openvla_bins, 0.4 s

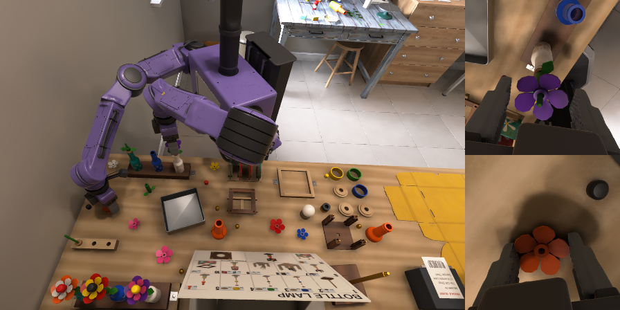R -458 186 839, -12 64 76, -79 -52 31, 54. L -209 -41 792, -6 58 81, -29 -79 54, 65. Base. Camera 833, 5 -58 -81

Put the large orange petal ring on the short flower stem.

138 87 107 127 141 146 144 112 140 94 129 123 120 141 128 128 128
